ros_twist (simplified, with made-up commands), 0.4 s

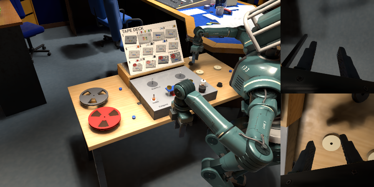R 394 -418 99, 0 0 -100, -25 -97 0, 50. L 350 399 179, 0 0 -100, -55 83 0, 41. Base. Camera 274 1056 838, 28 -76 -59, -94 -34 -2

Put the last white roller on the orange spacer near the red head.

right_twist: {linear: {x: 0.057, y: -0.214, z: -0.029}, angular: {x: 0.01, y: 0.01, z: 0.02}}
right_gripper: {position: 0.050}
left_twist: {linear: {x: 0.000, y: 0.000, z: 0.000}, angular: {x: 0.00, y: 0.00, z: 0.00}}
left_gripper: {position: 0.041}
cmd_vel: {linear: {x: 0.000, y: 0.000}, angular: {z: 0.000}}
